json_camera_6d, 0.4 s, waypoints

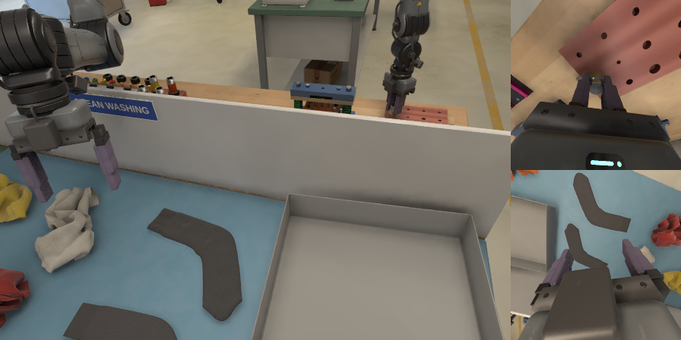R -267 23 526, 13 88 46, -98 18 -6, 94. L 475 -212 1188, 9 74 67, 42 58 -70, 25. Base. Camera 727, -9 -74 -66
{"right": {"position": [-0.267, 0.023, 0.526], "rotation": [0.133, 0.447, -0.884, -0.983, 0.176, -0.059], "gripper": 0.094}, "left": {"position": [0.475, -0.212, 1.188], "rotation": [0.901, -0.348, 0.259, 0.423, 0.576, -0.699], "gripper": 0.025}, "base": [0.000, 0.000, 0.000]}

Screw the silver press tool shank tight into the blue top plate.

{"right": {"position": [-0.267, 0.023, 0.526], "rotation": [0.133, 0.447, -0.884, -0.983, 0.176, -0.059], "gripper": 0.094}, "left": {"position": [0.475, -0.217, 1.183], "rotation": [0.901, -0.348, 0.258, 0.423, 0.575, -0.700], "gripper": 0.000}, "base": [0.000, 0.000, 0.000]}
